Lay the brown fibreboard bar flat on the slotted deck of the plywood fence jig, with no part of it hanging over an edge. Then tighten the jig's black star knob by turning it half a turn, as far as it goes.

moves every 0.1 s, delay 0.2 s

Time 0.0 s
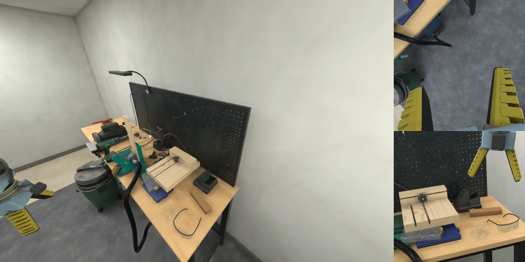C528 R363614315506599515542512410092e385564257

hold
B504500504
B514500515
B528500529
B540499542
B550498551
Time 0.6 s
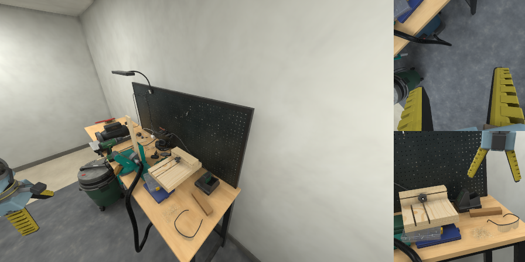C528 R363614315506599515542512410092e385564257

B556496558
B558492561
B557490560
B552489555
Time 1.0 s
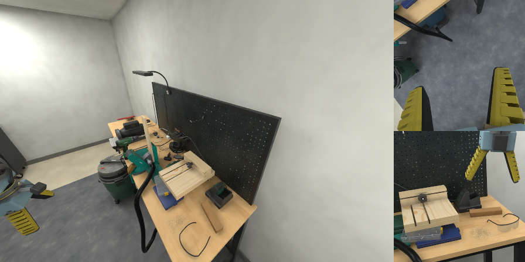C528 R363614315506599515542512410092e385564257

B543488547
B532490536
B520493523
B508497509
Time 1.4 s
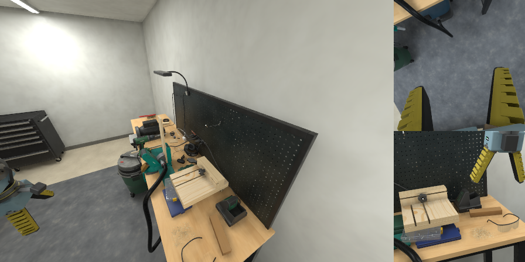C528 R363614315506599515542512410092e385564257

hold
hold
hold
hold
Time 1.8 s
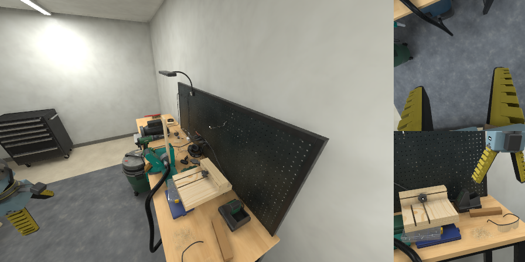C528 R363614315506599515542512410092e385564257

hold
R502505506501502501500
R504511513503504502500
R507520524506506503500
R510528534508509504500
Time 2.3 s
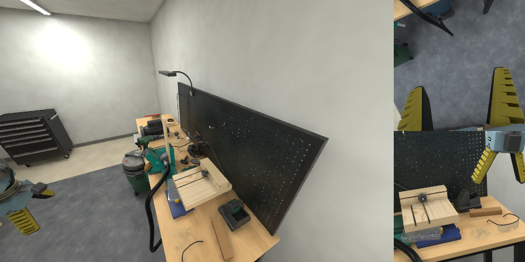C528 R363615317505599516540513409092e386565258

R514534542510512506500
R515534543512512507500
R514524531509508505500
R510512516505504503500
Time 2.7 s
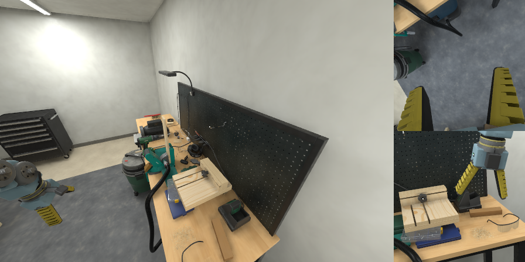C528 R368628333502596527525526407092e391575265

R508508510504503503500
R508507510504503503500
R509507510503503502500
R509508509503503501500e524550519
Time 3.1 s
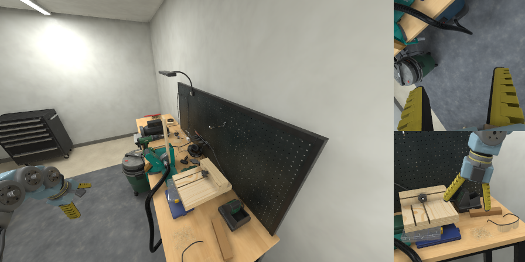C528 R372634340500594534516533407092e395580266

R508507510503502502500e527544523
R509518510502502501500e529545522
R514524511502503502500e534544524
R519521516503504503500e538537524
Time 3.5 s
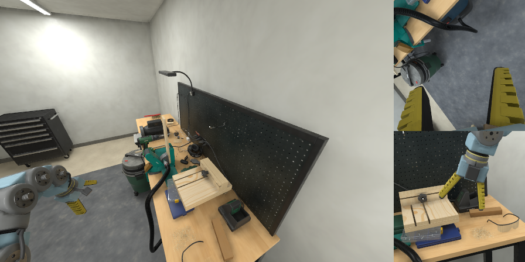C528 R375635345499593537511537408092e402593272

R522519517503505503500e537529521
R520518517503505504473e533523517
R523517516503505505500e538521517
R531520513502506505500e548523519
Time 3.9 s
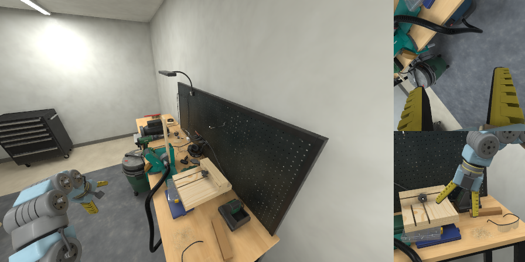C528 R383643351499591542503542409092e417606282

R536521511502507505500e552523518
R542526511501508506500e557523516
R550529511501509507500e563523514
R556529506500510508500e568521511
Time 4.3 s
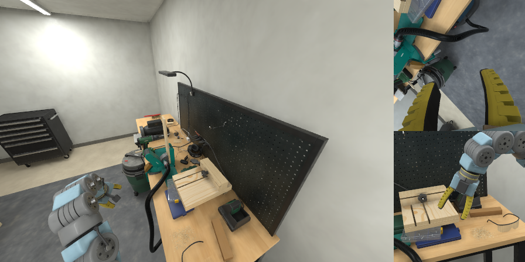C528 R397652357497589546491546412065e438616289

R557528499498511508500e569518504
R557526497498511509500e566515500
R558525495498511509500e565516496
R559524492497511509500
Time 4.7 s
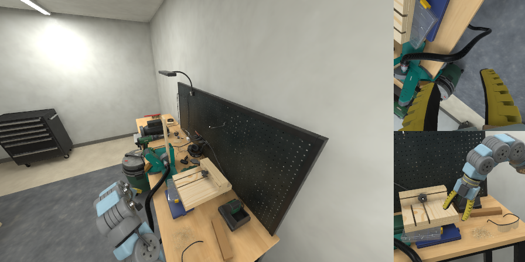C528 R421664359495588547472544414065e468624291

R558520489497512510500
R559519487497513510500
R559518486497513510500
R560516485497513511500
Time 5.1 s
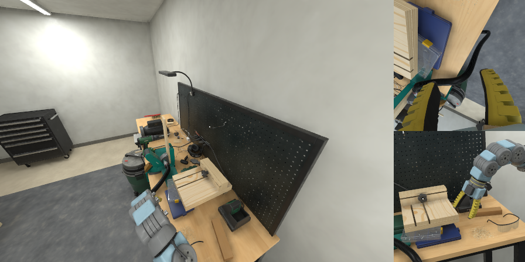C528 R446674354491589545452536420065e494631284

R560514484498513511500
R559512483499514511500
R559511483500514511500
R555510484501512510500
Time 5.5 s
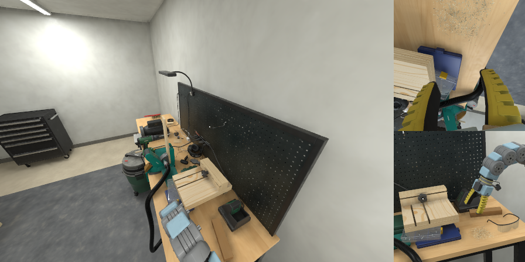C528 R472681347487588545432524431065e517635271

R549509484501511508500
R545508485501510508500e525515468
R545507485502510508500e522519467
R545508485503510507500e519517466
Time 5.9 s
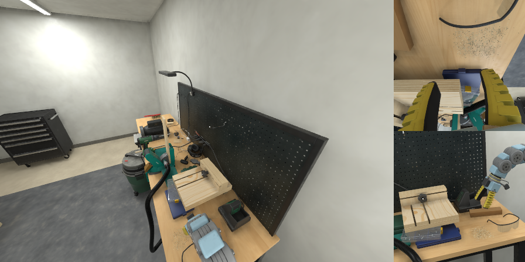C528 R496685340483586549417514446065e532640256

R545511483503510507500e514522465
R547513480503510506500
R546515478504510506500e510519462
R545515478504510505500e505523465
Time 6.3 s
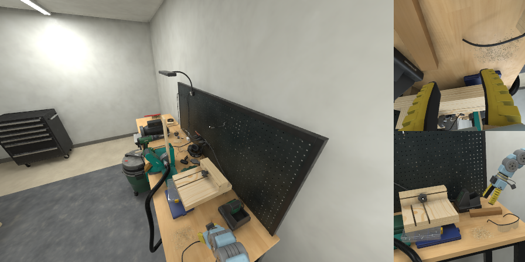C528 R516689333482582555409506460065e540648240

R538512481503509505500
R527508488503506503500
R515504494502504501500
R506502497
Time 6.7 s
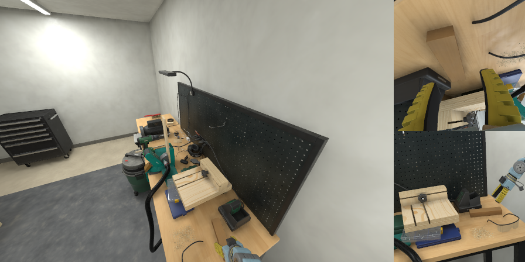C528 R535695324483577561404500473065e542655227

hold
hold
hold
R498504504
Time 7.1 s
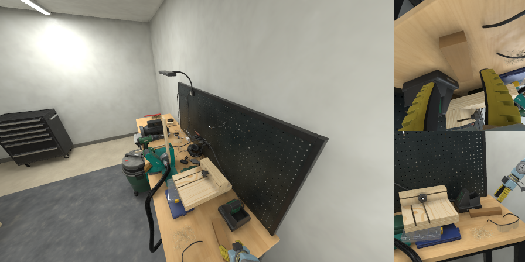C528 R537696323484577562403500476065e542656226

R496508510
R494515518
R493520524500500500500
R491522525
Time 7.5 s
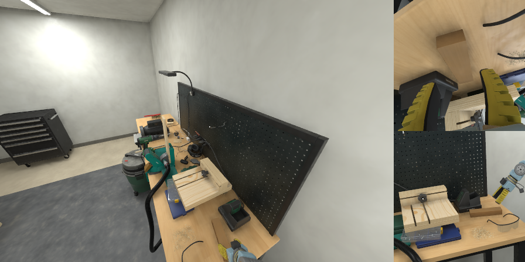C528 R536700328484577562403500475065e540658231

R492522523
R494521520
R496520517
R497517512
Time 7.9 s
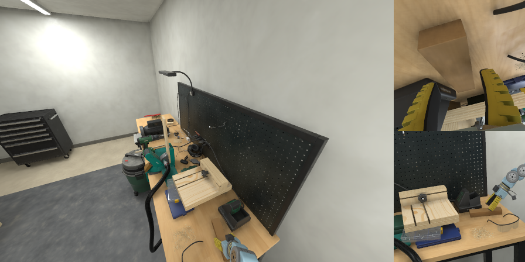C528 R532710338483576562403499475065e536664241

R498511508500501499463
R499506503
hold
hold
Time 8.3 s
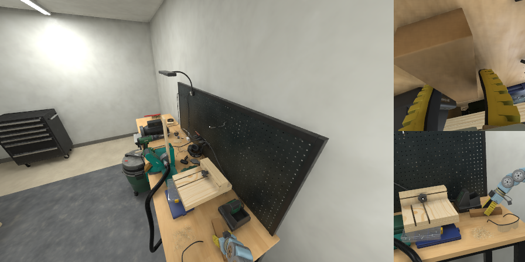C528 R532715342484577562403500475049e533666245

hold
hold
R500495500
R499487500
R500473501e508485500
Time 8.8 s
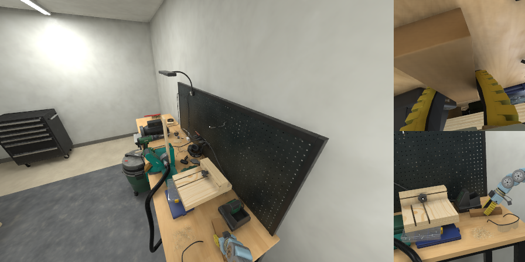C528 R532715342484577562403500476048e533666245

R500463503e511479503
R496460509500498500500
R490461517
R487464526500498501500
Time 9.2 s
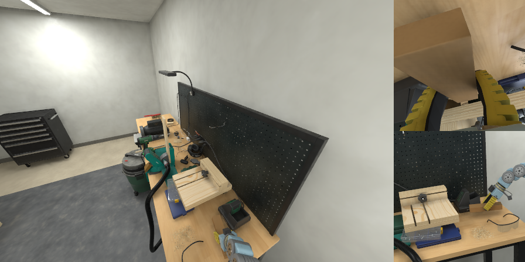C528 R531702343485577562403500476048e536658246

R483467533500497501500
R480471535501497500500
R481474533501497499500
R486482524
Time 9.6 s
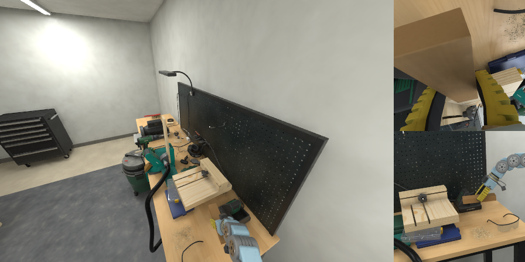C528 R524687354481577561404499472048e534652261

R491488515500499500500
R496494507
R499498502
hold
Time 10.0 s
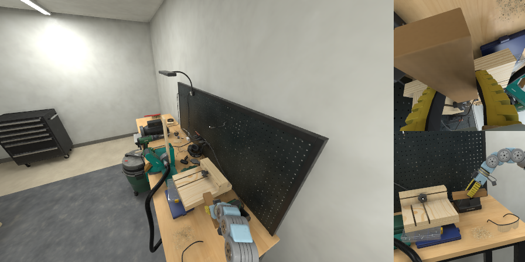C528 R519681364480577561405500469048e531648270

hold
hold
B505498506
B516493518
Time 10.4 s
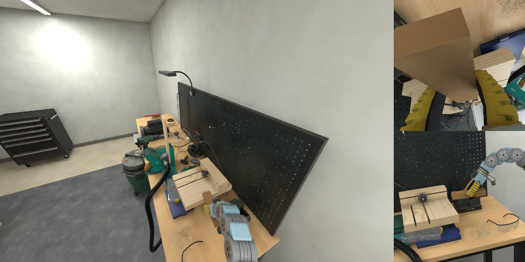C528 R519680364480577561405500469048e531648270

B528488531
B538484541
B546479549
B551474556
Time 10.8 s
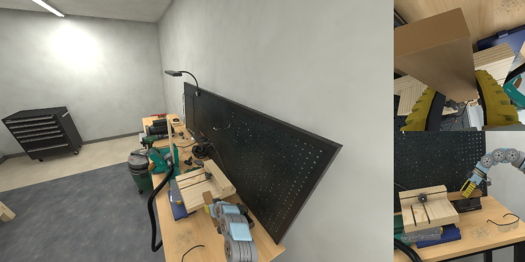C528 R518681364480577561405500469048e531648270

B553470560
B552467562
B549466560
B544467555
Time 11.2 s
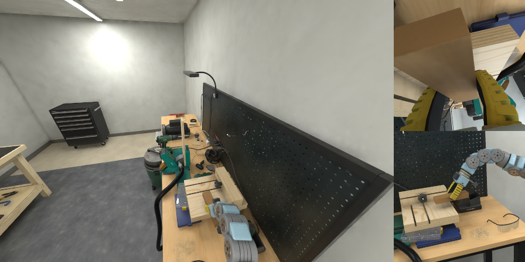C528 R519680364480577561405500469048e531648270

B537469548
B528474539
B519481528
B511489516
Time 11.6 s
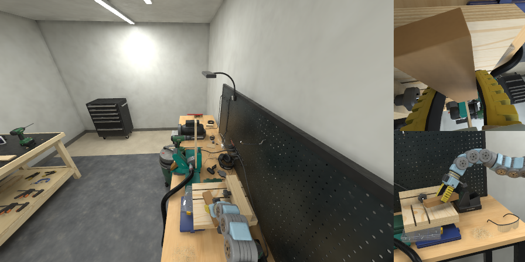C528 R519680364480577561405500469048e531648270

hold
hold
hold
hold
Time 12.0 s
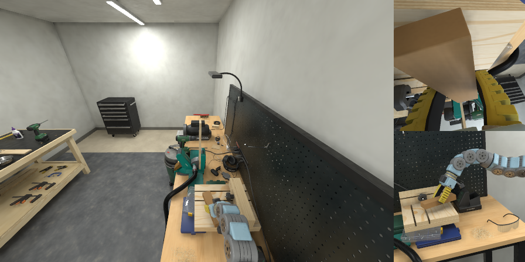C528 R519680364480577561405500469048e531648270

hold
R501499504500502500500
R502498509500505500500
R502497516500510500500
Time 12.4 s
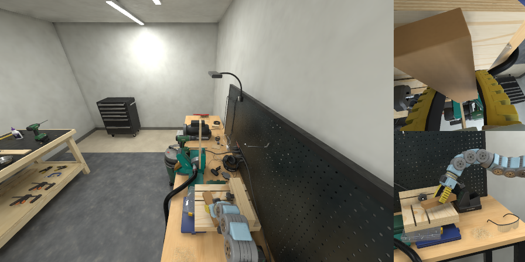C528 R519681364481577561405500470048e531648270

R504498521501514499500
R504500523501514499500
R504503520500513500500
R504505516500510499500
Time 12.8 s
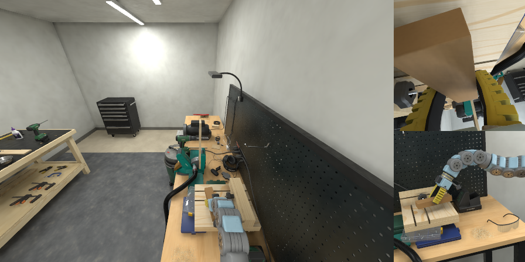C528 R520680373491577564401499487048e525647277

R503508512500507499500
R502512508
R502513504
R501513501501501499500
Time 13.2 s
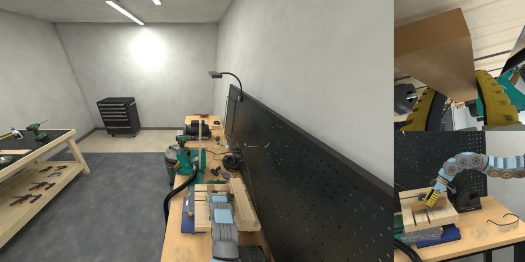C528 R521685379498577564400499498048e520648282

R500511500
R500508500500500500500
R501505501500500500518
hold
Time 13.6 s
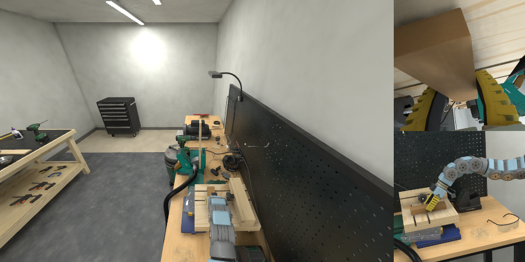C528 R521690379499577564400500498048e519651281

hold
hold
hold
hold
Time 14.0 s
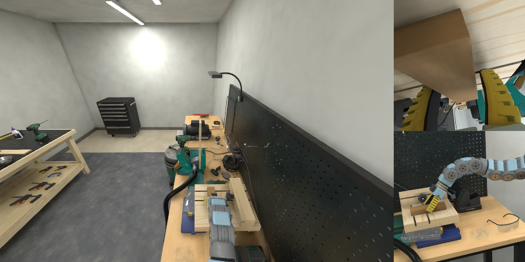C528 R521690379499577564400500498065e519651281

R500494499
R500486499
R501477499500499498500
R501471498499497495500
R503475498497494488500
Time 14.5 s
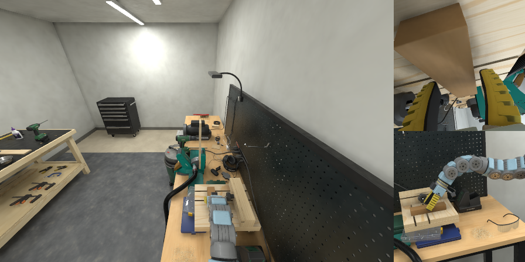C528 R521684379500576565400502498065e520648281

R506483500496491481500
R506490501494488476500
R507494501493487472500
R508494501491486472500
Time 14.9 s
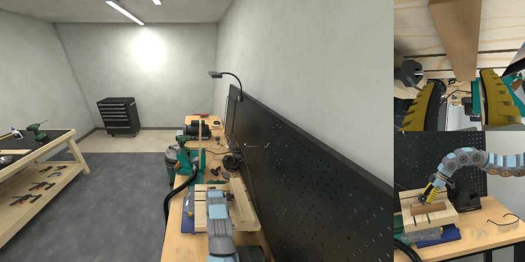C528 R523676379512578561405527484065e518642284

R508495501488486473500
R509494502486487473500
R507494500484487474500
R507494500481487475500
